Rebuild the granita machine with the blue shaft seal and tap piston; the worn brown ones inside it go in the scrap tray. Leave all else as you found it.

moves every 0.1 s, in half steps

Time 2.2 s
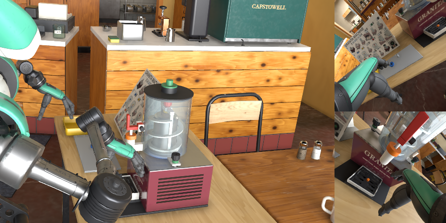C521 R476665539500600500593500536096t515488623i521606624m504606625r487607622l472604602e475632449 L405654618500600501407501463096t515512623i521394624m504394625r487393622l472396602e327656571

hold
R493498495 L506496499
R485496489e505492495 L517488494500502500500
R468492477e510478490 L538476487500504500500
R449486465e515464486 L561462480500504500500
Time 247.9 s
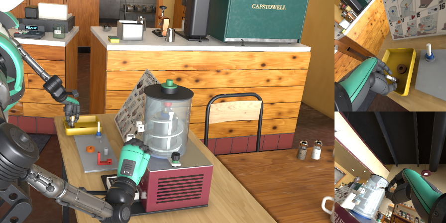C521 R490629511527514595504401514002t515536624i516560625m507545562r490543556l478542551e431594422 L407685682503600498457500410015t515475625i515432625m507457574r490460566l479461559e334578656

Lt500494500i500504500
hold
Li500504500
Lt500495500i500504500
L500500500t500495500i500504500
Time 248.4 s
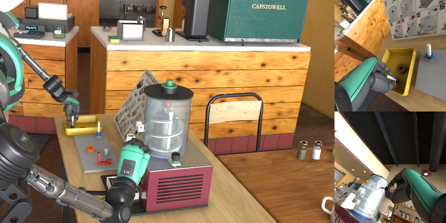C521 R490629511527514595504401514002t515536624i516560625m507545562r490543556l478542551e431594422 L407685682503600498457500410006t515468625i515437625m507457574r490460566l479461559e334578656

Lt500495500i501504500
Lt499499500i500502500
Lt500496499i500504499m500500499r500500499
Lt501493497i501507498m500500497r500500497l500500498
Ll501500497
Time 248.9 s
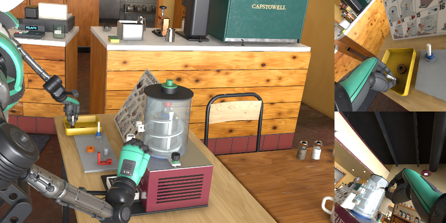C521 R490629511527514595504401514002t515536624i516560625m507545562r490543556l478542551e431594422 L407685682503600498457500410002t515465625i515439625m507457573r490460565l479461559e334578656

Lt500492498i501508498m500500497r500500497
Lm500500497r500500497l501499497
Lm500500497r500500497
Lt501492498m500500497r500500497l500500498
Lm500500497r500500497l500500498
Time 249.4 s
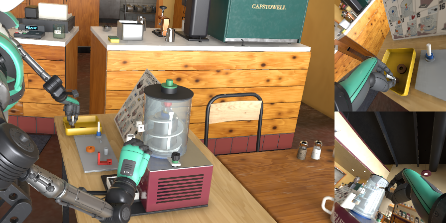C521 R490629511527514595504401514002t515536624i516560625m507545562r490543556l478542551e431594422 L407685682503600498457500410002t515465625i515439625m507457569r490460561l479460555e334578656

L500494500
L500486500m500500497r500499498l500499499
L500478500
L500472500
L500468500m500499499r500498499l500499499
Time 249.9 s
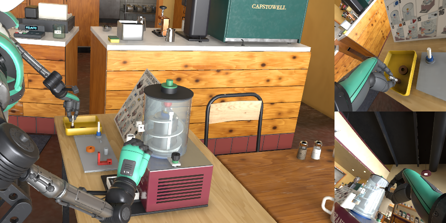C521 R490629511527514595504401514002t515536624i516560625m507545562r490543556l478542551e431594422 L407680682503600498457500410002t515465625i515439626m507456565r490459558l478459553e331577655

L500468500
L500470500
L500470500
L504468500
L508468498
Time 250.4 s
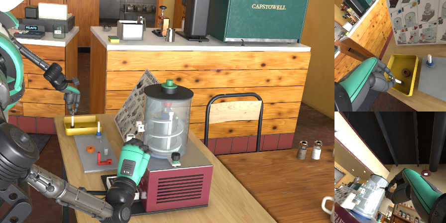C521 R490629511527514595504401513002t515536624i516560625m507545562r490543556l478542551e431594422 L407671682503600498457500410003t515465625i515439626m507455564r490458557l478459552e326575652

L528474489
L556486479
L581496469
L594500465
L595500463
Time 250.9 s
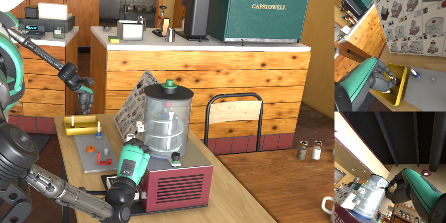C521 R490629511527514595504401514002t515536624i516560625m507545562r490543556l478542551e431594422 L426669675503600498457500410003t515465625i515439626m507455564r490458557l478459552e338577657

L586498465
L568500472
L541504484
L517508492
hold
